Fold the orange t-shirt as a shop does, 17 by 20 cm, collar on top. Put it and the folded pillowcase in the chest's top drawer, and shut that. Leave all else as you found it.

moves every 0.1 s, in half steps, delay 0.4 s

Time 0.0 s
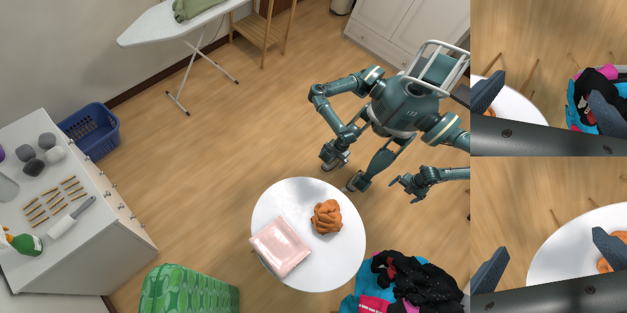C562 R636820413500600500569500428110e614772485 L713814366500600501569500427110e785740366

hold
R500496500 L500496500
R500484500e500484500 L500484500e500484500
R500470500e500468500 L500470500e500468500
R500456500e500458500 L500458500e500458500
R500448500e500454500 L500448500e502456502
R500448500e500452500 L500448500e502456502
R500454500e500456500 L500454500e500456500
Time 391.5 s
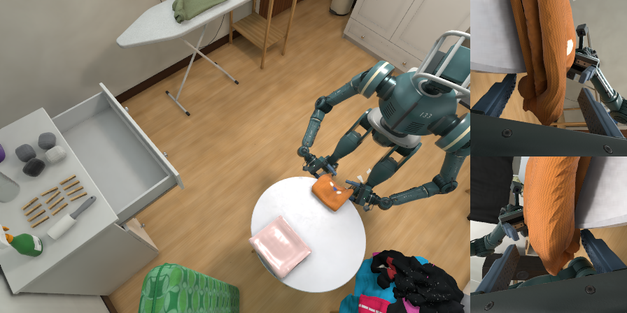C562 R646856401569521431455587481082e638814501 L662856388415521549506413549082e775817380

R491492495520504485500 L496494490520498485500
R491494495520504485484 L499494492520500485484
R493494497516504489500 L499494492514500486500
R495496497513502494500 L499498494508500489500
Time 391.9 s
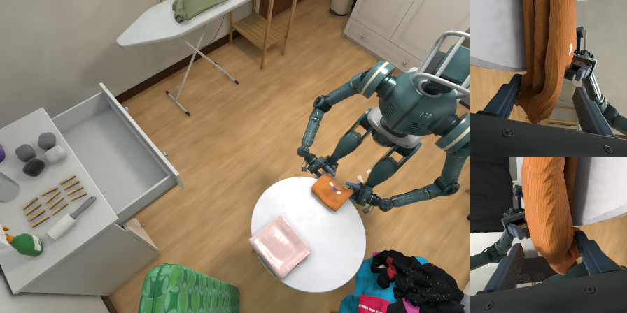C562 R646854400570521432466594495068e636813501 L662854387417522552497406534067e775815376

R498498498508502497500 L499498496505500495500
hold
hold
hold
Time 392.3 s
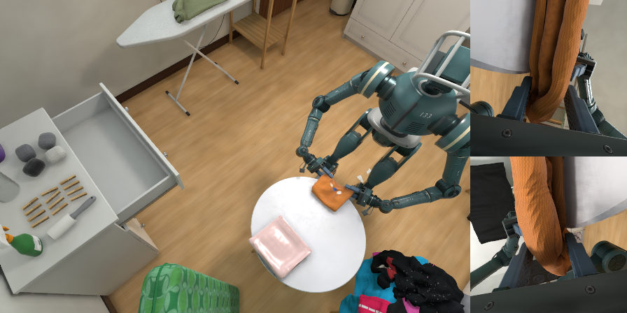C562 R644853399571523433476597509043e633811500 L662853385420524555486403522043e774813372

hold
hold
hold
hold
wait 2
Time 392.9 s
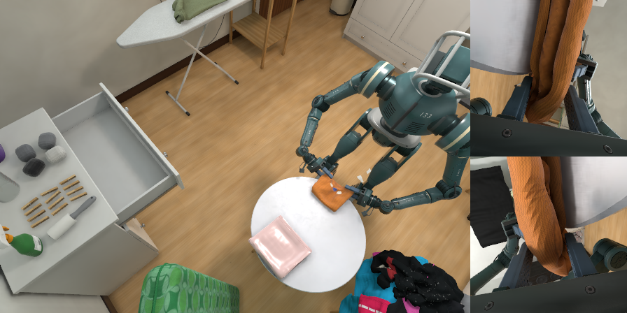C562 R644853399570525433478597512043e633811500 L662853385420524555484403519043e774813371

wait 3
R498504500500500502482 L500504498498502498483
R496508501502500502466 L501508496497504496467
R494512501503500504500 L503512495497502496500
R494514501503500504500 L503512495497500496500
L502510498
L500504498
L500500500500500500497
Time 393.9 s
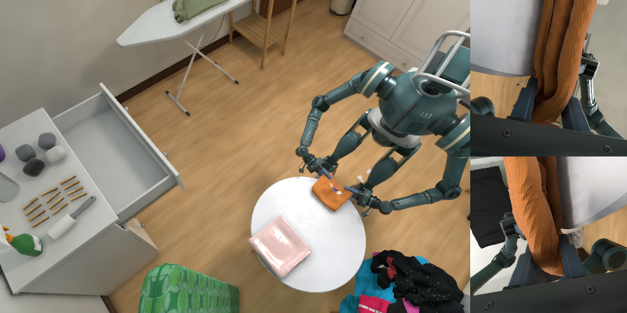C562 R643854399570526433477596513023e632811500 L662854384421526556483404521026e773813370

R500500500500500500495 L500500500500500500495
R500500500500500500495
L500500500
hold
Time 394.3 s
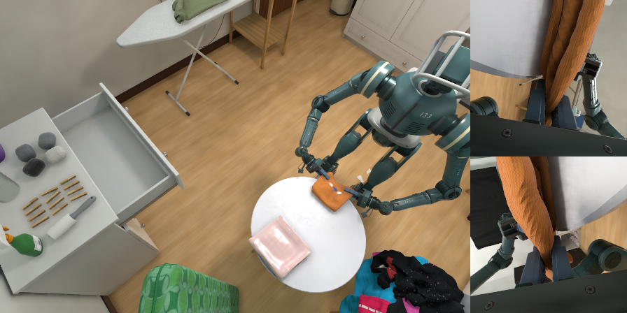C562 R642855399570527434475596514010e632811500 L662855384422528556481404521007e773813370

hold
hold
hold
hold
hold
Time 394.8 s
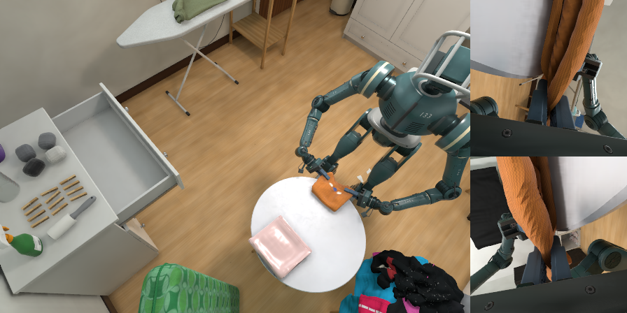C562 R642855399570527434475596514008e632811500 L662855384422528556481404521006e773813370

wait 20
R500492500505502495500 L500492498506500497500
R500484500511504490500 L498482498511498492500
R498474498516508483500 L497472496516496487500
R495468497519510479500 L497464496521494482500
R495464497520510476500e495494509 L495460495525494482500
R495464495520510476500e495494509 L495460495525494482500
R493466493520510476500e491490508 L493462493525494482500
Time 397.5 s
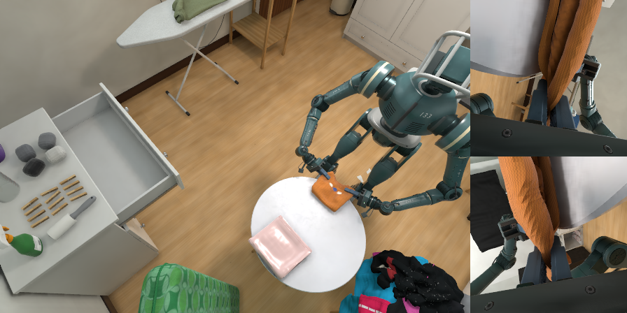C562 R643854399570528434479596518008e632810500 L662853384422527556479404518006e773812369

R490466491520512476500 L490462489523494482500e495488481
R490466491520512474500 L488464488525494482500
R490466489520510474500 L488464490525494480500
R486468488520510476500 L486466486525494480500
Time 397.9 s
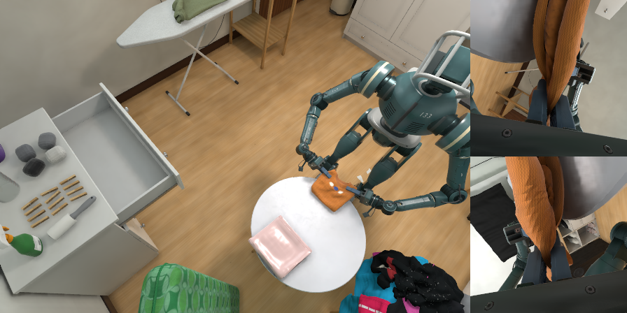C562 R641846398569526433498594534008e630809502 L661845383424528558464407498006e774808364

R486470486520510476500 L483468484523494480500
R483470484520510474500 L483468483523494480500
R483470484520510474500 L483468483525494480500
R481474483520510476500 L481472481525494480500
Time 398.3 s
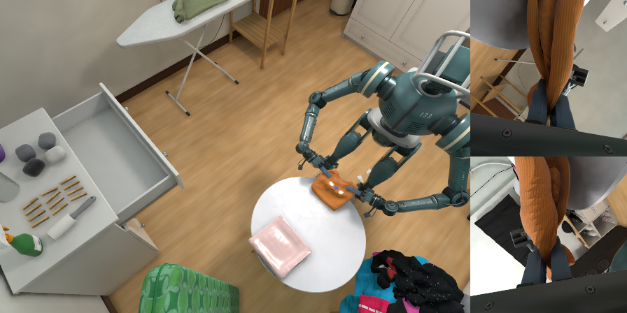C562 R639838396568524431517586547008e627806503 L658837381425528560452415480006e772805359

R481476483520510476500 L478474479523494480500
R479478481520510474500 L478474479523494480500
R479478481520508474500 L478476477523494480500
R478480479520508476500 L476480478525494480500
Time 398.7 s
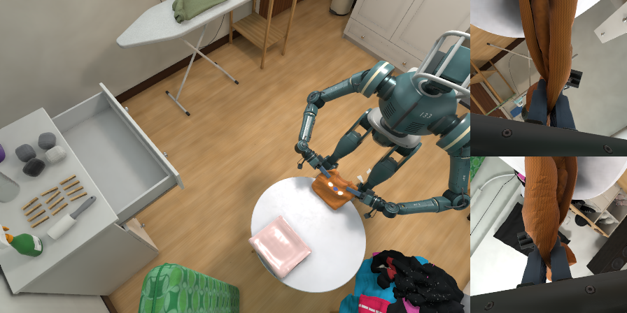C562 R636832393568522430535574557008e624804501 L655830377427528562442427464006e768802354

R478482477520510476500 L474482476525494478500
R476486478520510474500 L476482476523494478500
R476484478520508474500 L476482476521494478500
R479478481520508474500 L476478478521494478500
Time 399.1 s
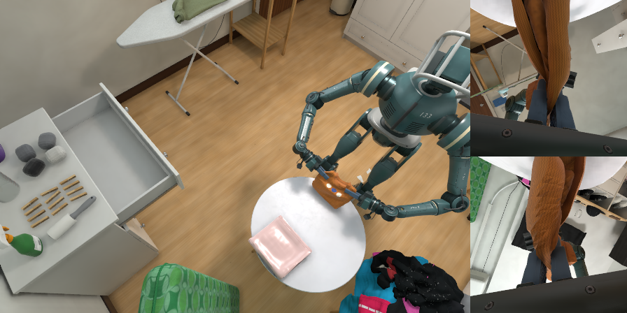C562 R631827389567521429551557565007e621802498 L650825372428528564434444450006e763799350

R483472483520508476500 L478470479523494480500
R486464486518508477500 L483462483523494480500
R488456490517508477500 L486458486519494481500
R491462493515508481500 L490464489516494483500
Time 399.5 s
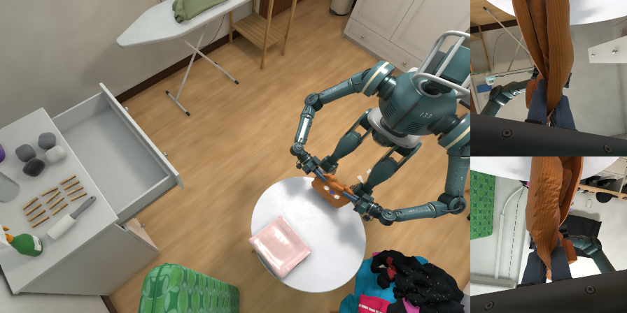C562 R627824384567519428563537568007e618800493 L644821367430528566429464439006e756796347

R493472493512506486500 L493472493512496488500
R497486496 L497486496507498493500
R498496500501500496500
L500500500
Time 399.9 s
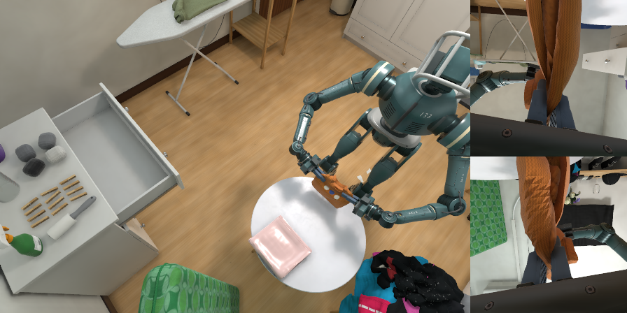C562 R624817382566518427571518568007e615796492 L641814364431528567428482433006e752792344

R500500500
hold
hold
hold
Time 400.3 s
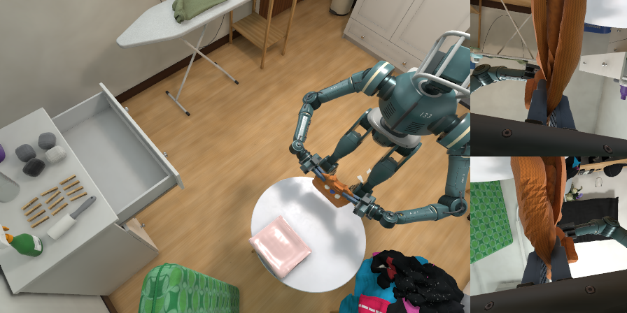C562 R623813381565517426573510567007e614795492 L640810363432528567428490431006e751790342

hold
hold
hold
hold
R502484502502500500500 L502484502
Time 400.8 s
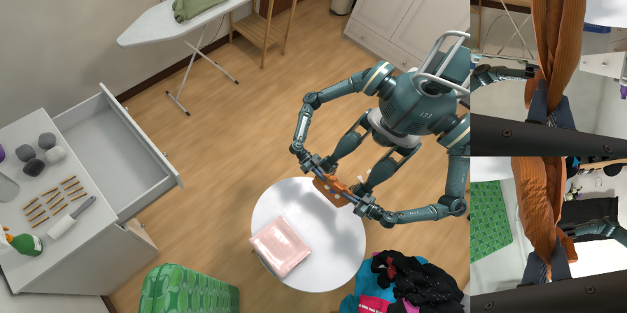C562 R623813381565517426573510567007e614795492 L640810363431528567428490431006e751790342

R505464505502500502500 L505464503500500498500
R508440509504500501500 L509440507
R510426511504500501500 L511428508499500496500
R510418511504502501500 L510418509499498496500
R510420511504502501500 L510418509499498496500
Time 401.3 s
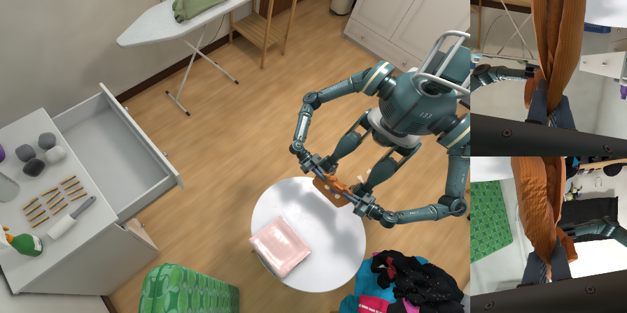C562 R623812381565517426573510567007e614794492 L640809364431528567428490431006e751790342

R512420512506500501500 L512418510499500496500
R514420512 L514420512499500496500
R516420514504500501500 L516420514
R517420516504500501500 L517420516499500496500
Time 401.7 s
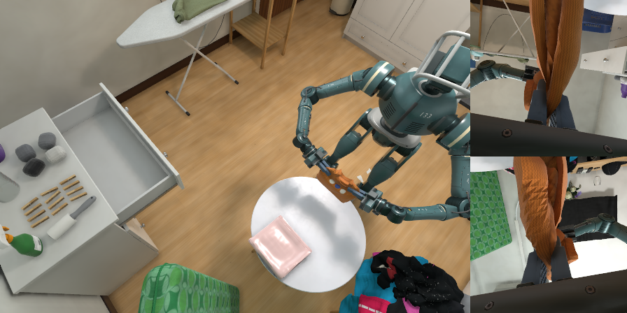C562 R625798383565521427573509567007e610788496 L642795365432530567428491431006e754783338

R517420517504500501500 L517420516499500496500
R515424516504500501500 L514422514
R512436512504500501500 L512436512500500498500
R510454509504500499500 L510454509500500498500
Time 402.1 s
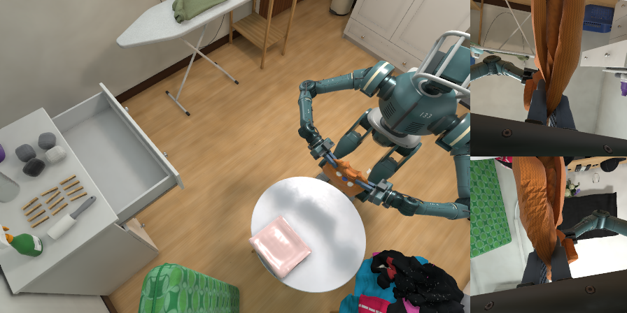C562 R628781386564524427573508568007e605779499 L645778368432532566428492431006e756774334

R505476505 L505478505
L502492502
hold
hold
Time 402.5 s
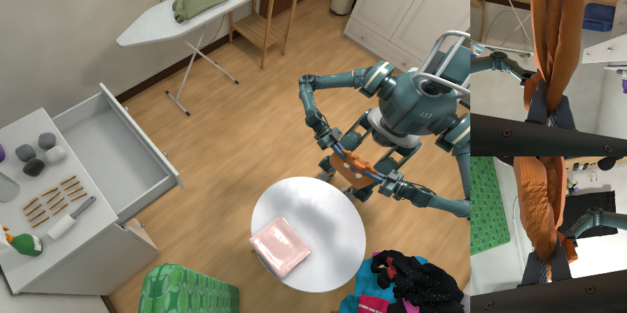C562 R631765389564527428573507568007e602771501 L648762371433534566428493431006e756766332

hold
hold
hold
B500498500
B501494500
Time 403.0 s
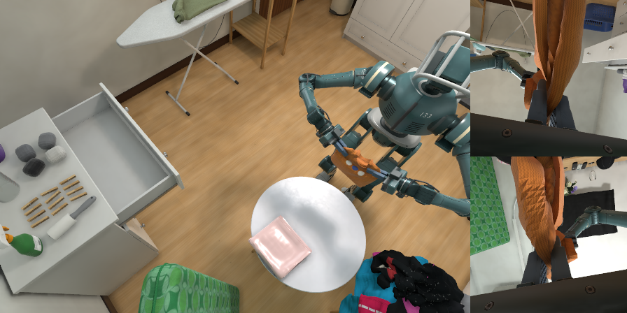C562 R632762389564528428573506568007e602769501 L649759372433534566428493431006e756765331

B501491500
B501488500
B502485500
B502482500
B502479500
B503476500
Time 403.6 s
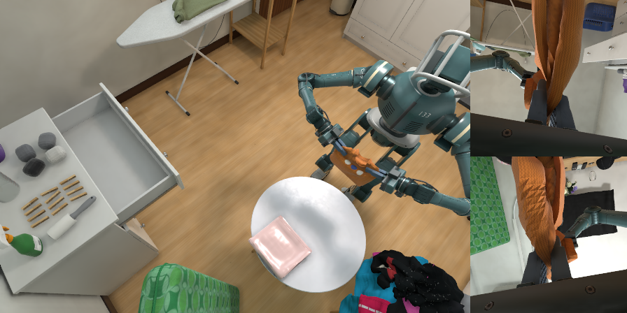C562 R631762391564528428573506568007e600770502 L647759373433534566428493431006e755765333

B503474500
B503472500
B503469500
B504467501
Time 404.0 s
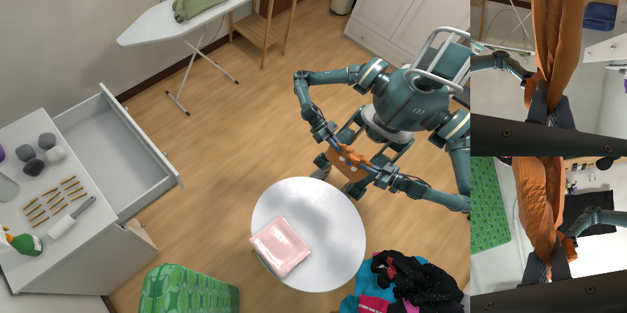C562 R625762395564528428573506568007e595770507 L642759378433534566428493431006e749765338

B504466501
B504464500
B504463500
L500500500 B505462500
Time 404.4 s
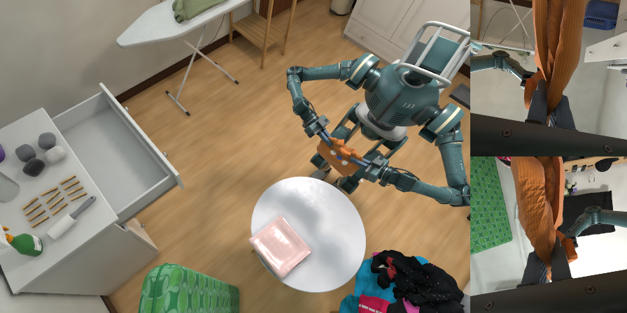C562 R616762403564528428573506568007e585770515 L633759386433534566428493431006e740765345

B505461500
B504460500
B504459500
B505459500
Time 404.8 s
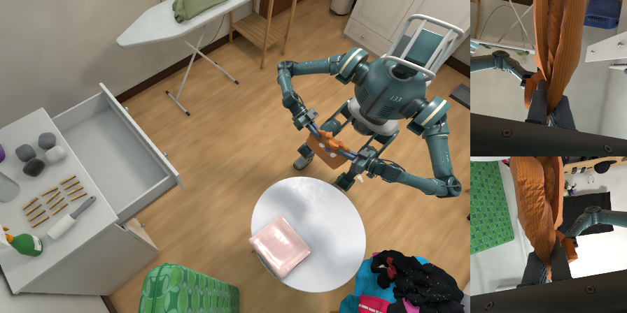C562 R604762413564528428573506568007e574770524 L621759395433534566428493431006e728765355

B505460501
B504460501
B504460500
B504461500
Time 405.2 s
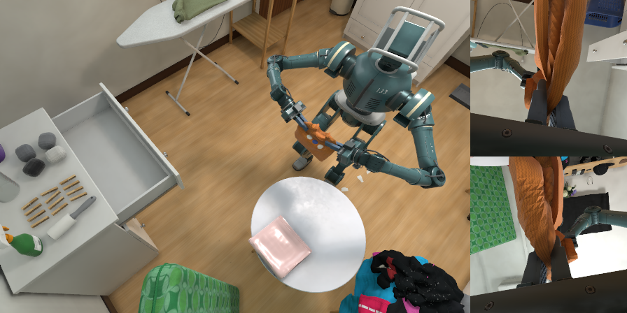C562 R593762422564528428573506568007e560770535 L610759405433534566428493431006e715765366

B505462500
B504464500
B504465500
B504467500
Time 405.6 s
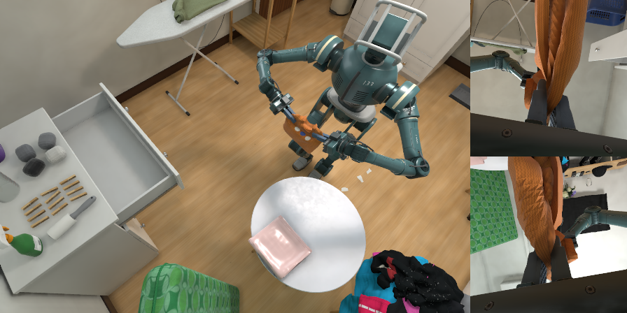C562 R578762435564528429573506568007e547770546 L595759417433534566428493431006e702765377

B504469500
B503471500
B503473501
B503475501
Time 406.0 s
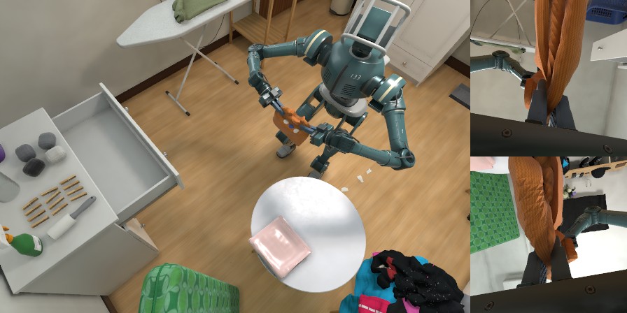C562 R566762445564528429573506568007e535770556 L583759427433534566428493431006e690765387

B502478500
B502481500
B502484500
B502486500
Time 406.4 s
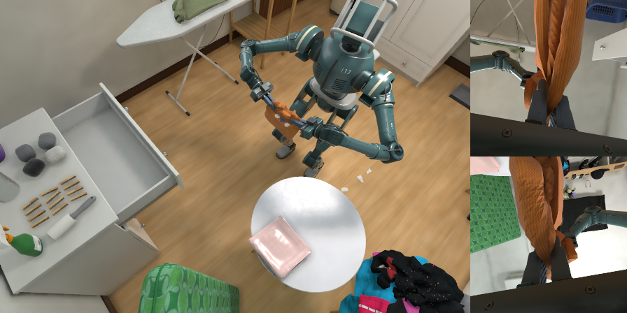C562 R556762453564528429573506568007e525770564 L573759435433534566428493430006e680765395

B501489500
B501493500
B500496500
B501498500
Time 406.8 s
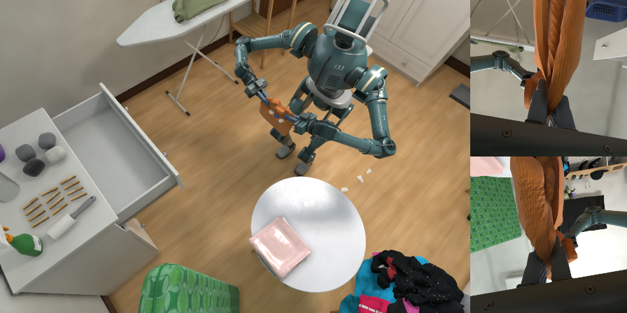C562 R549762458564528429573506568007e519770569 L566759441433534566428493430006e674765401

B504498500
B509496500
B514492499
B519489499
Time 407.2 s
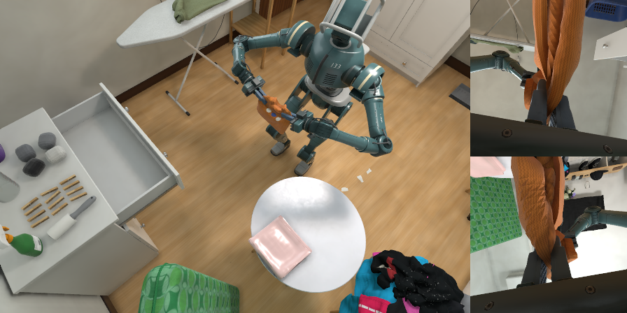C562 R547762460564528429573506568007e516770572 L564759443433534566428493430006e671765403

B524487499
B530484499
B535482499
B539479499
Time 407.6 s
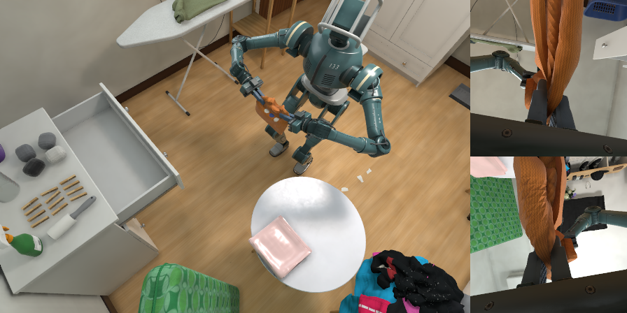C562 R543762459564528429573507568007e512770571 L560759442433534566428493430006e668765402

B542477499
B546475499
B550473499
B554471498
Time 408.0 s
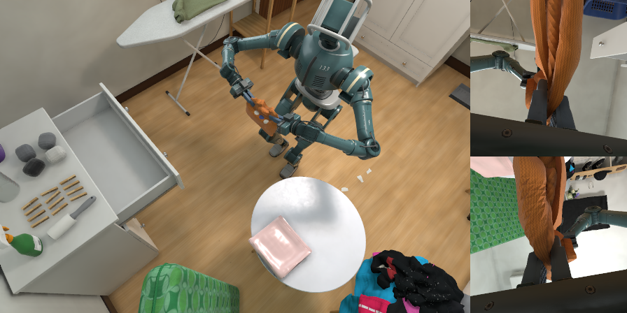C562 R530762456564528428573507568007e499770567 L547759438433534566428493431006e654765398

B557470498
B559469498
B561467498
B564466498
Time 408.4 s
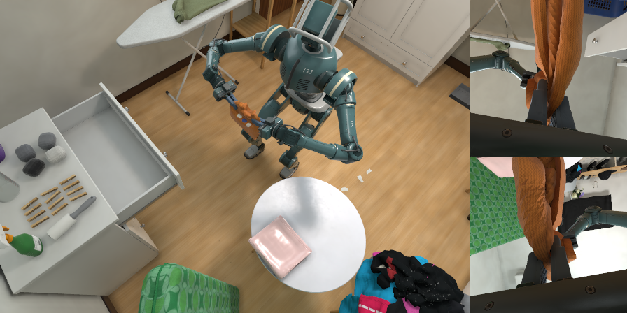C562 R508762451564528428573507568007e478769562 L525759433433534566428493431006e632765392

B565465498
B566465498
B566465498
B567464498
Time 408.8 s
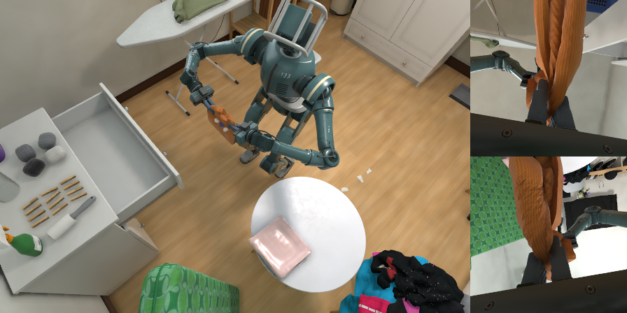C562 R484762444563528428574506567007e451770555 L501759427434534567428493431006e604765384

B567464498
B566465498
B565466498
B563466499
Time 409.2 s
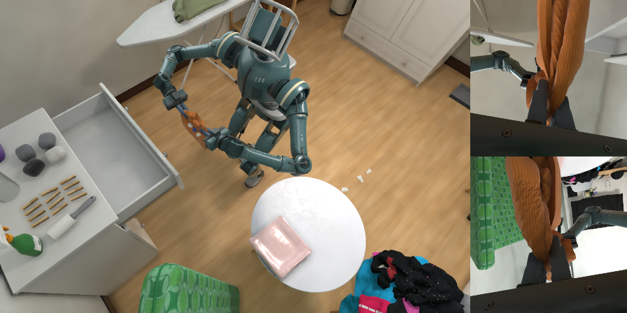C562 R450762436563528427574506567007e421770548 L466759418434534567427493432006e573765376

B561467499
B559468498
B557470498
B554472498
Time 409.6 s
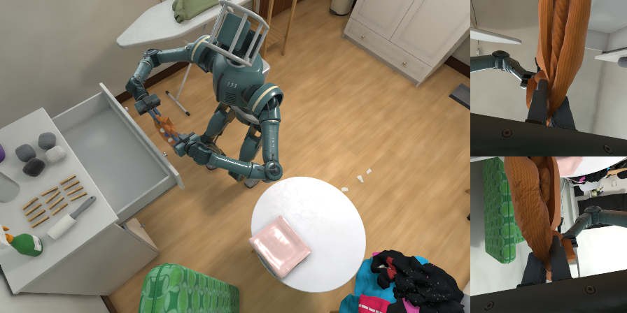C562 R418762428563528427575506566007e390770540 L435759410435534567427493432006e541765368

B550473499
R502500502500502500500 B546475499
B542477499
B538480498
